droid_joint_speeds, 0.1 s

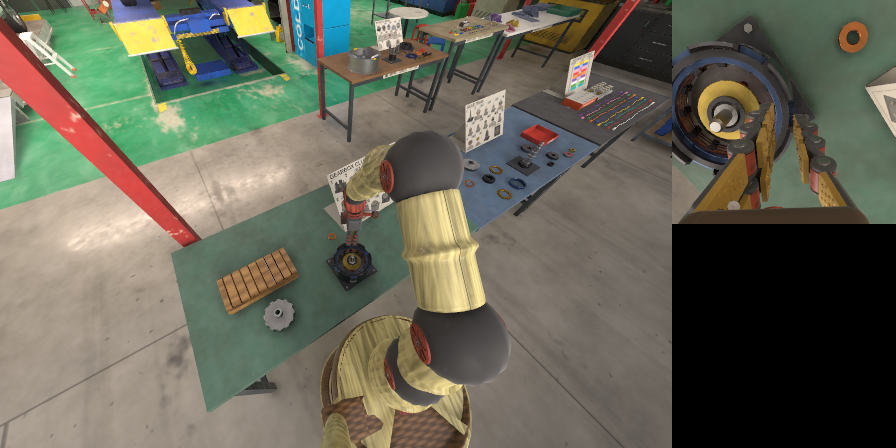R joints 4 6 43 96 0 36 -81, 520 -29 120, -2 0 -100, 97 -23 -2, 18. Torso joints 307. Base. Camera 48 171 929, 57 -16 -81, -27 -96 0

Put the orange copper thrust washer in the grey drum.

[-0.06, 0.09, -0.07, -0.12, 0.00, 0.11, 0.11, 0.86, 0.000, 0.000, 0.000, 0.00]
